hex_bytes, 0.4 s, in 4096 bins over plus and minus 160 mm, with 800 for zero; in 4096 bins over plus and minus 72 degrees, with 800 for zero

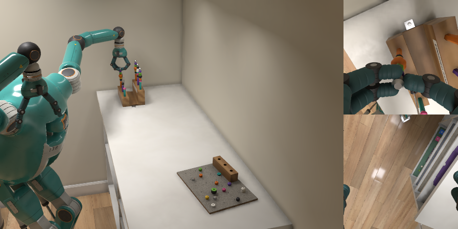R -462 607 1246, -1 100 0, 72 0 70, 126, tips 0 -75 146, 12 74 147, -12 74 147. L -312 806 2327, 1 100 -1, 98 -1 -18, 1, tips 0 11 129, 12 -6 130, -12 -9 130. Base. Camera 1772, 0 43 90, 100 0 0

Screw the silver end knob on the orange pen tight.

8008008008008008000008008008008008008008008008007DE7E88058047F9D9FFFF800800800800800800800800800800800800
